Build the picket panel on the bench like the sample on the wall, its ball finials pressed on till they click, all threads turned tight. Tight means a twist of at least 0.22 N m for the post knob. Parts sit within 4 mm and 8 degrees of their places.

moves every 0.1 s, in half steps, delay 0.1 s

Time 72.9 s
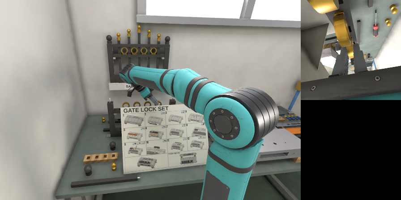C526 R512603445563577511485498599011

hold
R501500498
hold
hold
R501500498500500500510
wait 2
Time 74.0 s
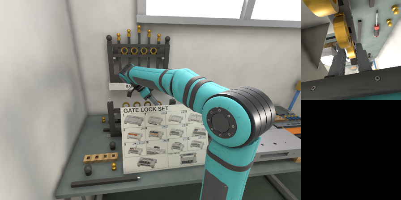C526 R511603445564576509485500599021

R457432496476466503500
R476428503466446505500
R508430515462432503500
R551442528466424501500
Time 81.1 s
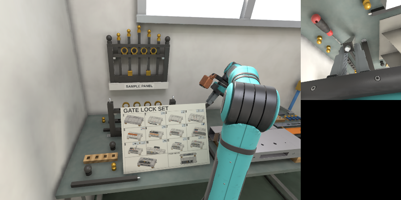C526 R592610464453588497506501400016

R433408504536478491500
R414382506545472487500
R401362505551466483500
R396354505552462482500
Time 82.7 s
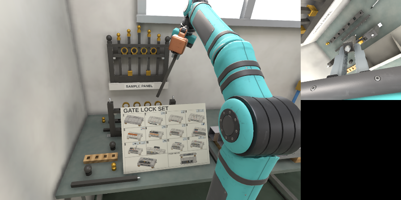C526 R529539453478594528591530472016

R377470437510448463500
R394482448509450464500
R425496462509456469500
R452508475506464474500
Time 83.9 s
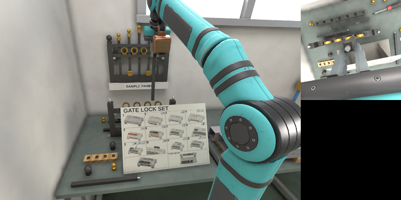C526 R505536441496595530599500514016

R504554497
R502558496
R502554496
R502548496
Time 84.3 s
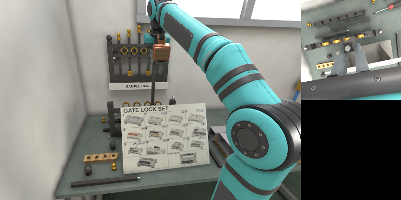C526 R505545441496595531599500513016

R501544498
R501546498
R501550498
R502556496
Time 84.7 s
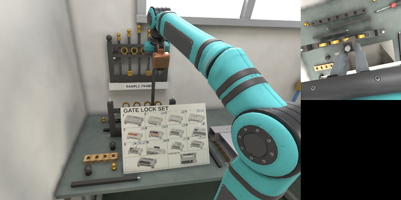C526 R505553441496595531599500513016

R502558496
R501560498
R501562498
R501562498
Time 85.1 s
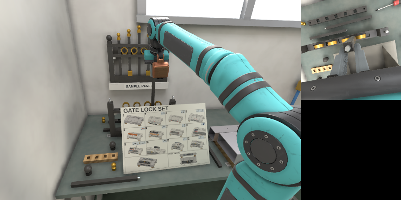C526 R506563441496595531599500513016

R501558498
R501552498
R501546498
R502544496
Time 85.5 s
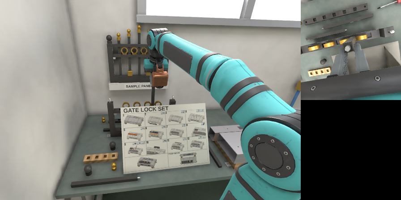C526 R505573441496595531599500513016

R502544496
R502546496
R501544498
R501542498
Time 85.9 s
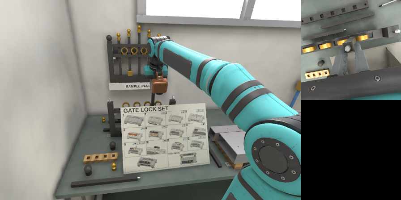C526 R506580441496595531599500513016

R501544498
R501548498
R499544497
R501536498
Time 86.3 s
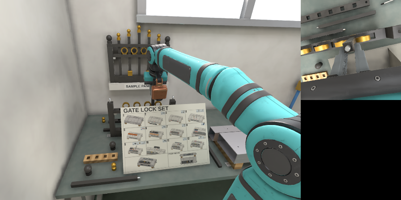C526 R506588441496595531599500513016

R501520498
R502510496
hold
hold
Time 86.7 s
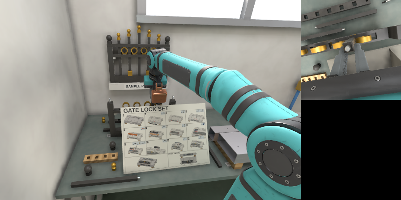C526 R506592441496595531599500513016

hold
R501498498500500500500
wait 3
R501498498500500500510
hold
R501496498
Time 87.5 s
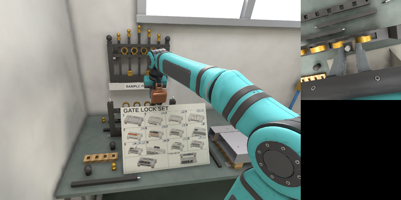C526 R506592441495595531599500513026

R503474490
R503446481
R498424477496508503500
R489420477492518507500
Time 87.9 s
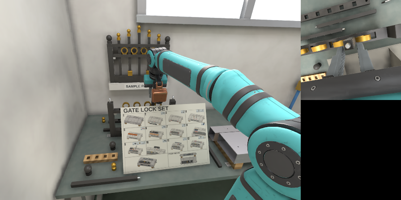C526 R506589440496595531599500513026

R462436496486536513500
R432456519481554520500
R400484546475570519500
R379510566472578515500
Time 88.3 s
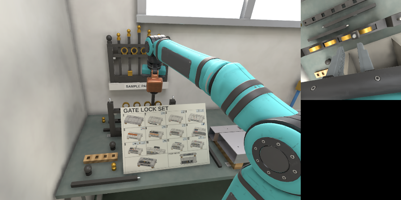C526 R501578439494596526600507497026

R376540576470582505500
R380564578471584496503
R394586567469584491500
R407600554470584489500
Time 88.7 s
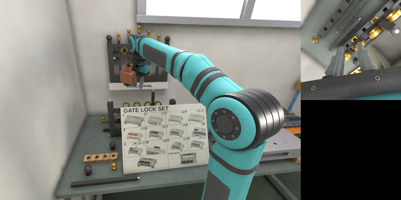C526 R482582450498599512588507453029

R422614534471584492500
R432624519471584492500
R443638502474580494500
R451652491477574493500
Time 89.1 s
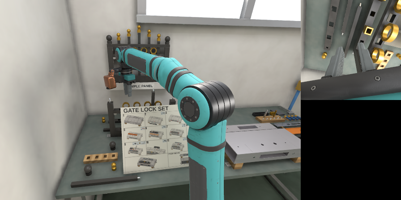C526 R468600458505600494556492418029

R466660478480560494500
R477658470485546495500
R488640471490532497500
R496614473495520497500
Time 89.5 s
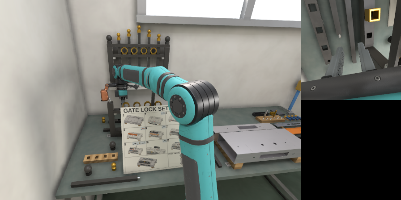C526 R461625456504598479522479405029

R500572482
R501536489
hold
R501500498
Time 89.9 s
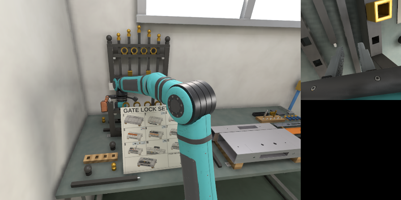C526 R460641453504597477513476404029

hold
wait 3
R504496500
hold
hold
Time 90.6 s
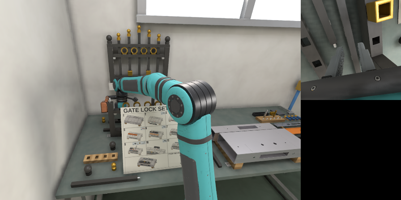C526 R460641452504597477513476404029

hold
hold
R501522494
R502544487
R504560484
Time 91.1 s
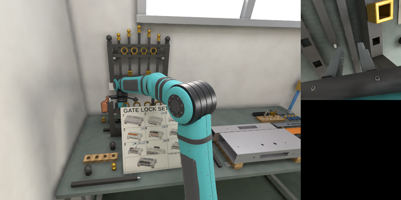C526 R460641453503597477513477404029

R504556484499500502500
R502542487
R500528491
R501516494
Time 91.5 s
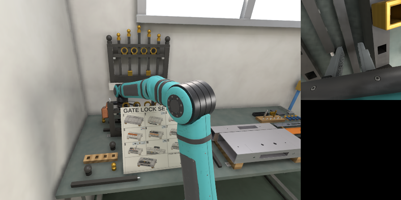C526 R461651450503597476514476404029

hold
hold
hold
R500498500500500500471
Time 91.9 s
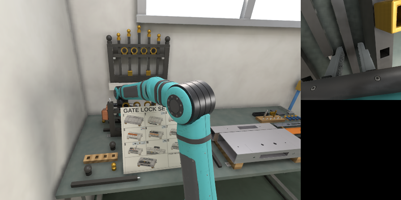C526 R461653450503597476514476404029

hold
hold
R501500498
R501498498
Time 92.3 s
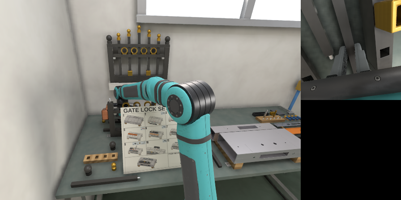C526 R461653450503597476514476404016

R501488498
R501476498
R502462496
R503452499
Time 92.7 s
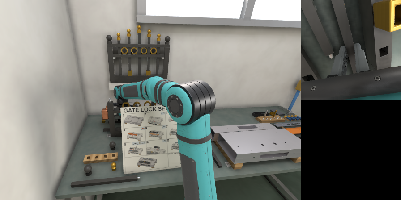C526 R461652450503597476514476404015

R503460499
hold
hold
hold
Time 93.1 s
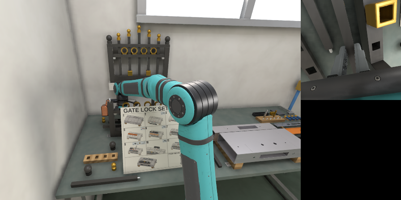C526 R461646450503597476514476404015

hold
R497470510503506499500
R494438521504512500500
R487394534507520499500
R480364539509524500500
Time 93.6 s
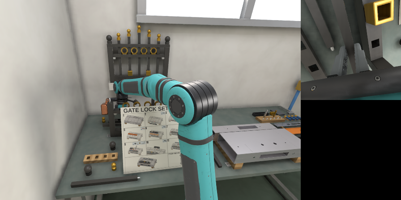C526 R460642451503597477511477403015

R472344537510528498500
R465334529511532497500
R457334510510536494500
R450336488508540493500
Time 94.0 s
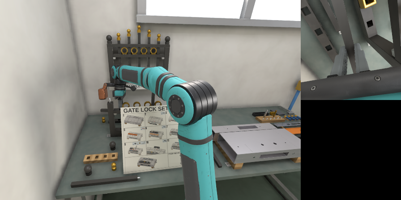C526 R456620457500598482496482402015

R438350455507546490500
R429368428506552488500
R420404405507556486500
R417440395508560484500
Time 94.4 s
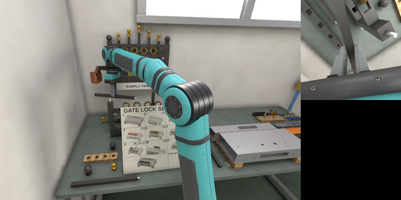C526 R447595453501599486472487405015

R420488401507562486500
R425532414507564490500
R432580440509564496500
R439618465511562501500
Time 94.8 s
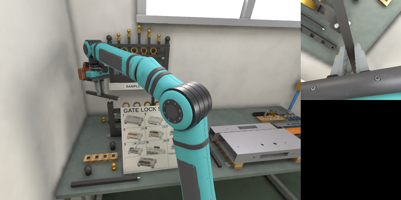C526 R434590437506599489440495420015

R450644488512556506500
R460658504512550508500
R470664514511544510500
R479666519509536509500
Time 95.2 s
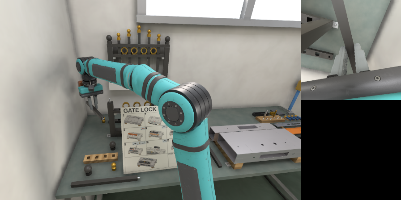C526 R424611434502600494418498443015

R487658516507528508500
R494644512506518505500
R497618505503512504500
R501592503
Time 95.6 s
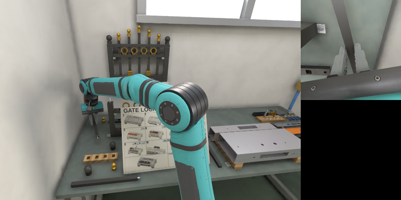C526 R421638436497600498409496459015

R502564501
R503544499
R502524501
R503510499
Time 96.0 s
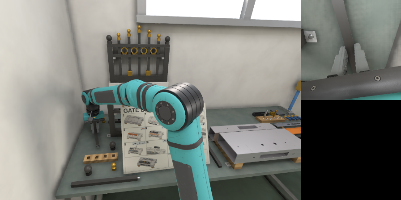C526 R420651437496600499408496461015

hold
hold
hold
R503498499500500500510
hold
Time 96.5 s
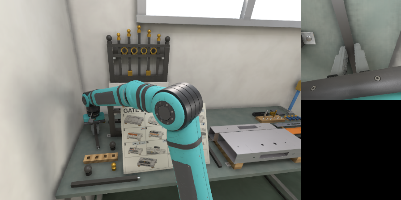C526 R421653437496600499408496461015

hold
hold
R503484499
R503462499
R509450482
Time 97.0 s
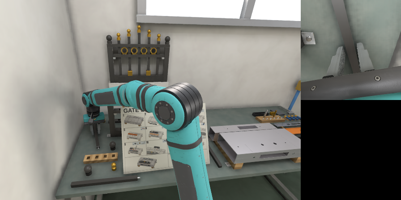C526 R421653437496600499408496461025

R522452453501500498500
R536462420
R547468394502500496500
R549474390502500496497
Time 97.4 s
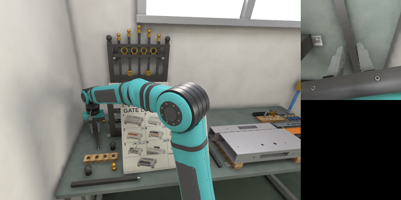C526 R423646431497600499408497461025

R544480401501500494500
R532486429
R518492460
hold
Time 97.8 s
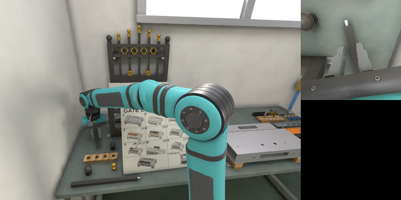C526 R430642415499600500408500461022

hold
hold
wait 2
R503524499
R504550497
